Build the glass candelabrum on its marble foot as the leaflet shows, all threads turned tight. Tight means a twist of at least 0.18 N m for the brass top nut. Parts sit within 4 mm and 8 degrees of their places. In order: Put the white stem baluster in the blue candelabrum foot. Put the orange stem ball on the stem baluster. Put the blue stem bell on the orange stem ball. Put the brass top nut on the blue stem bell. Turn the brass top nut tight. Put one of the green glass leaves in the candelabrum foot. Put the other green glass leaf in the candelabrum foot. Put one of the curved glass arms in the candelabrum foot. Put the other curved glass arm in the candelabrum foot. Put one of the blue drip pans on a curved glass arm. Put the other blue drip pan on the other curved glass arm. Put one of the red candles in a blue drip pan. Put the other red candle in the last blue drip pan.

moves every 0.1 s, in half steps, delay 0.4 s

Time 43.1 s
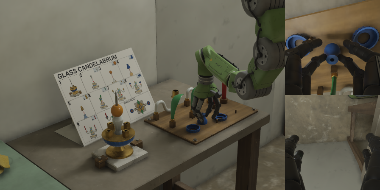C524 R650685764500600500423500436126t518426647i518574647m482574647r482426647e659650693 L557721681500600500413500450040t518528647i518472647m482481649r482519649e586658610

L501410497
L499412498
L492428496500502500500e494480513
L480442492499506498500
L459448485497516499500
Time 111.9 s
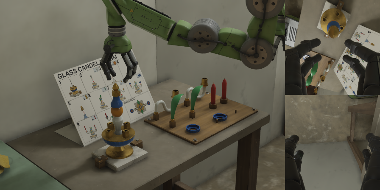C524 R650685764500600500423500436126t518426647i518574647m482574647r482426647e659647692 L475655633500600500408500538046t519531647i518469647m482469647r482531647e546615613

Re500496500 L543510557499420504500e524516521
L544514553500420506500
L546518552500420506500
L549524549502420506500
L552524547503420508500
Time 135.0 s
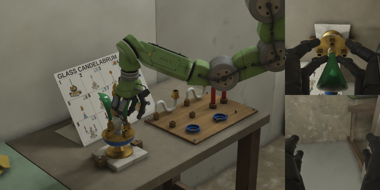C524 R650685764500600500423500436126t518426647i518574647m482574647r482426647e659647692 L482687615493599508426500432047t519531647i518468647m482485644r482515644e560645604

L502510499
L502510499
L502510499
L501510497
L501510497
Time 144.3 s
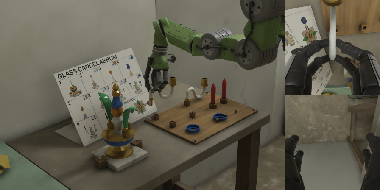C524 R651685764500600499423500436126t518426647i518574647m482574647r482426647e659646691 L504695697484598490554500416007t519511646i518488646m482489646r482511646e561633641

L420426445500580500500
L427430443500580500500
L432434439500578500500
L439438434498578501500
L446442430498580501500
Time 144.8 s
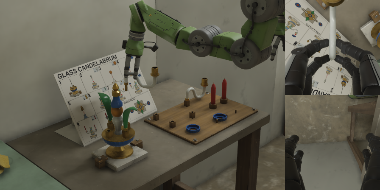C524 R650685764500600500423500436126t518426647i518574647m482574647r482426647e659646691 L481674686483598502489500401007t519511646i518488646m482489646r482511646e551628636

L455446425500580500500
L460450421500580500500
L467456418498580501500
Re499498503 L475462416498578501500e458478466
L482470411498578501500e465474461
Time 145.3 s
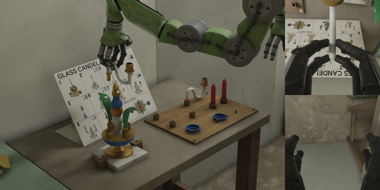C524 R650685764500600500423500436126t518426647i518574647m482574647r482426647e659646691 L464658670488598513426500433007t519511646i518488646m482489646r482511646e538621629

Re500500500 L488480405498580501500e475462458
Re499504503 L496490402499578498500e483464457
L502504402499576498500e486482460
L508522406498572501500e495500461
L510540414498564501500e499518466
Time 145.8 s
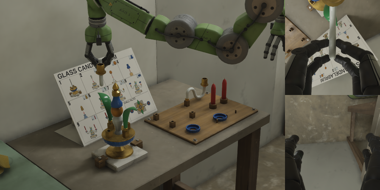C524 R650685764500600500423500436126t518426647i518574647m482574647r482426647e659646691 L457649648499599517400499499007t519511646i518488646m482489646r482511646e528614619

L515564427498552501500e505542473
Re499500503 L515582440498542501500e507564478
L512590460498528501500
L508588474498518501500
L505576490
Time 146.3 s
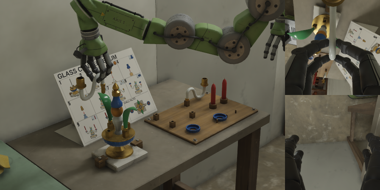C524 R650685764500600500423500436126t518426647i518574647m482574647r482426647e659646691 L458655623510599514420500559007t519511646i518488646m482489646r482511646e526610608

L503562497501502502500
L504542501
L504524499
L502510499
hold
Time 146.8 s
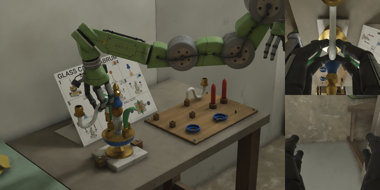C524 R650685764500600500423500436126t518426647i518574647m482574647r482426647e659646692 L459677615513599511432501574007t519511646i518488646m482489646r482511646e528627604

hold
hold
hold
hold
L504496501
hold
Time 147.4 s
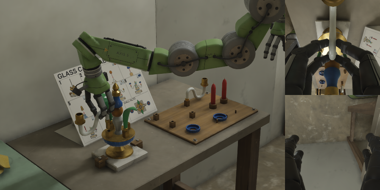C524 R650685764500600500423500436126t518426647i518574647m482574647r482426647e659647691 L459682615512599511432500574007t519511646i518488646m482489646r482511646e528632604

hold
Li500531482r500471484
hold
L502496499500502500500
L503500501
L504506501498504501500
L504510501
L503508501
L503508501
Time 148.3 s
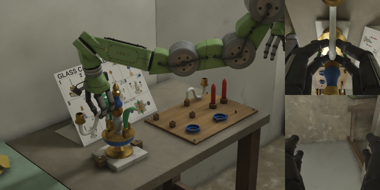C524 R650685764500600500423500436126t518426647i518574647m482574647r482426647e659647691 L460682615512599511433500574007t519511646i518488646m482489646r482511646e528631604

L504510499
L504510499
L504510499
L502508499
L502508499
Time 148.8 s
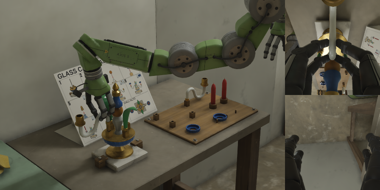C524 R650685764500600500423500436126t518426647i518574647m482574647r482426647e659647691 L460685616512599510434500575007t519511646i518488646m482489646r482511646e528633605

L502508499
L504510499
L502510499
L502510499
hold
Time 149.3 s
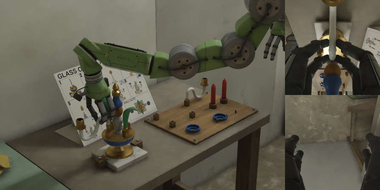C524 R650685764500600500423500436126t518426647i518574647m482574647r482426647e659647691 L460688616513599510434501575007t519511646i518488646m482489646r482511646e529635605

hold
L504498499
hold
Lt499481491i501529484m501528485r501474486
L502498499t500491497i500514494m500513495r500487495
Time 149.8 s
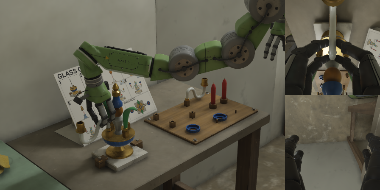C524 R650685764500600500423500436126t518426647i518574647m482574647r482426647e659647691 L460691616513599510434501575007t519511646i518488646m482489646r482511646e529636605

Lt500501500i500500501m500500501r500500501
Li500499500m500499500r500501500
Lt500501499i500499499m500499499r500501499
Lt500501499i500498499m500499499r500501499
Lt500503500i500497500m500497500r500503500
Lt500505500i500495500m500493500r500506500
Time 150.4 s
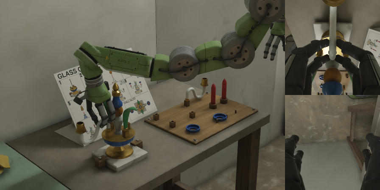C524 R650685764500600500423500436126t518426647i518574647m482574647r482426647e659647691 L460691616512599510434500575011t519513647i518487647m482488647r482513647e529636605

Lm500494500r500505500
Lt500503500
hold
Lm500500501
hold
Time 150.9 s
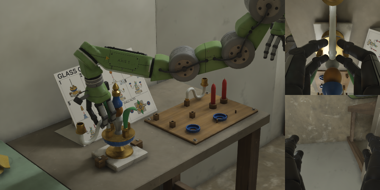C524 R650685764500600500423500436126t518426647i518574647m482574647r482426647e659647692 L460691616512599510434500575018t519517646i518483646m482484646r482516646e529636605

hold
L499482496t500502501i500498501m500499500r500502501
L493464492
L487440488t500501500r500501500
L483422482
L480402479500498500500
L481392483499494498500
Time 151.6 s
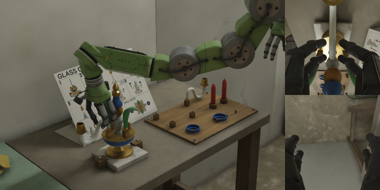C524 R650685764500600500423500436126t518426647i518574647m482574647r482426647e659647691 L460690615512599510434501575024t519520646i518480646m482480647r482520646e529636605

L492396496497484499500
L506412513494474500500
L523430535491462499500
L538446555491450499500e531464527
L555464572491438499500e550484535
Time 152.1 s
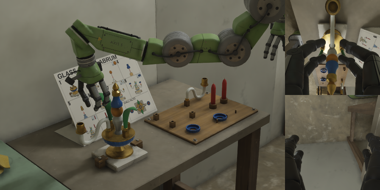C524 R650685764500600500423500436126t518426647i518574647m482574647r482426647e659647691 L455669611512599510432501574026t519521646i518479647m482479647r482521646e523621603

L568480586489428500500
L578498598489422500500
L583510605490420501500e568518542
L585520606490420501500e563530542
Re499500503 L586528608492418501500e558536539
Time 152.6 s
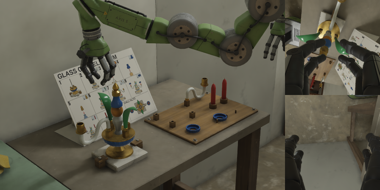C524 R650685764500600500423500436126t518426647i518574647m482574647r482426647e659646691 L461652622508599507410504543026t519521646i518479647m482479647r482521646e530609608

L586534608494420502500
L588540607495422504500
L587544603495422504500
L587548603496424506500
L584550602498426507500
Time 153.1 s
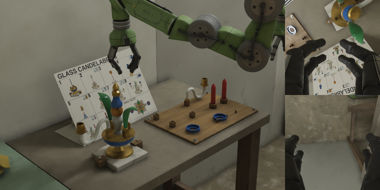C524 R650685764500600500423500436126t518426647i518574647m482574647r482426647e659646691 L481655648502600502404502472026t519521646i518479647m482479647r482521646e548615619

L584552602498426507500
L582554601501428508500
L581556599501428508500
L580560597501430510500
L580560597501430510500
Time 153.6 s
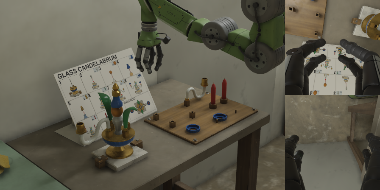C524 R651685764500600500423500436126t518426647i518574647m482574647r482426647e659646691 L503666676497600496445495417026t519521646i518479647m482479647r482521646e561619627

L580564597504432511500
L579566593506434511500
L575570588506438511500
L569570582506442511500
L558566569506452511500
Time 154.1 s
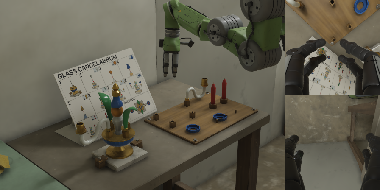C524 R650685764500600500423500436126t518426647i518574647m482574647r482426647e659646691 L524682703492599491507491401026t519521646i518479647m482479647r482521646e567620641

L544562554505462509500
L526558533504476505500
L512554515505488502500
L503542503504496501500
L499526498
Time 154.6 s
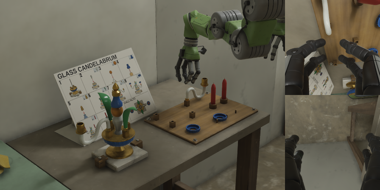C524 R651685764500600500423500436126t518426647i518574647m482574647r482426647e659646691 L543700725488598487558496418026t519521646i518479647m482479647r482521646e572621661

L499510498
hold
hold
hold
L499500496
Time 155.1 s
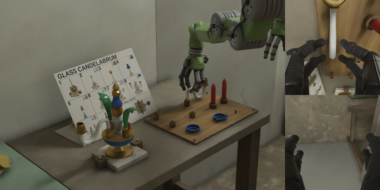C524 R651685764500600500423500436126t518426647i518574647m482574647r482426647e659646691 L547712731487598487567499426026t519521646i518479647m482479647r482521646e573624668

hold
L498500494
L497500492501498502500e500510494
Le500510494
hold
hold
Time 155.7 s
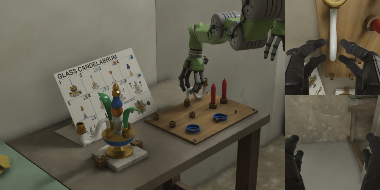C524 R651685764500600500423500436126t518426647i518574647m482574647r482426647e659646691 L547713731487598487567500426026t519521646i518479647m482479647r482521646e573624668

hold
hold
L499498496
L497498492
hold
hold
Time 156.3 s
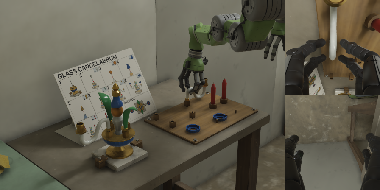C524 R651685764500600500423500436126t518426647i518574647m482574647r482426647e659646691 L546713730486598487568500426026t519521646i518479647m482479647r482521646e573625667

hold
L504498499
L504496501e500506500
Le500508500
L501498497
L501498497502500499500
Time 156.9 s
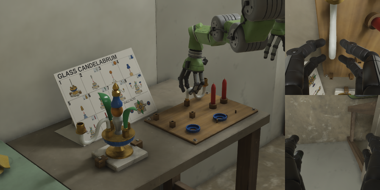C524 R651685764500600500423500436126t518426647i518574647m482574647r482426647e659646691 L546713730486598487568500426026t519521646i518479647m482479647r482521646e573626667

hold
L499498496
hold
hold
Lt500495500i500506500m500506500r500496500
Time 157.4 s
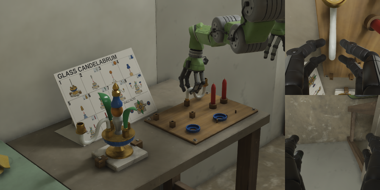C524 R651685764500600500423500436126t518426647i518574647m482574647r482426647e659646691 L547713730486598488568500426026t519521646i518479647m482479647r482521646e573627666

hold
Lt500495500i500506499r500496500
Lt500495500i500506499m500506499r500496500
Lt500495500i500506500m500506500r500496500
Lt500495500m500505500r500496500
Lt500501500i500499500m500499500r500495500
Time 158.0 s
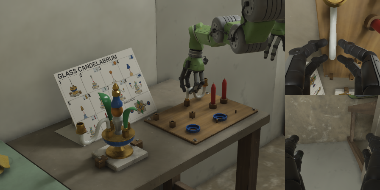C524 R651685764500600500423500436126t518426647i518574647m482574647r482426647e659646691 L546713730486598488568500426016t519516646i518484647m482484647r482517646e573627666

Lt500498499i500503499m500503499r500499500
Lt500489496i500515494m500515494r500488495
Lt500481491i500527486m500527486r500477488
Lt500476487i500533480m500533480r500470482
Li500532481m500532481
Lt500477488m500531482r500471484
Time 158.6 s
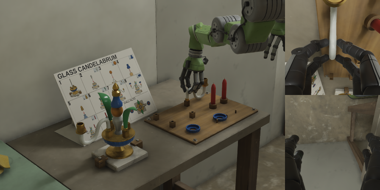C524 R651685764500600500423500436126t518426647i518574647m482574647r482426647e659646691 L546713730486598488568500426012t519514647i518486647m482486647r482513647e573627666

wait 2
L501482497e499502498
Re499498503 L501464497e502508493
L501446497
L499436492
L488434479
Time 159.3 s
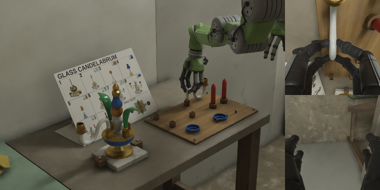C524 R651685764500600500423500436126t518426647i518574647m482574647r482426647e659646691 L546713730486598488568500426007t519512646i518489646m482489646r482512645e573627666

L476440462
L461448442499500498500
L448452425
L442458412
L439464409
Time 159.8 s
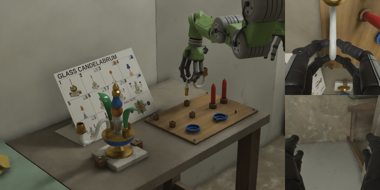C524 R651685764500600499423499436126t518426647i518574647m482574647r482426647e659646691 L545698728486598489567501426007t519512646i518489646m482490646r482512645e574626662

L438470407
L439474409
L438476407497500499500
L437480405
L437482405
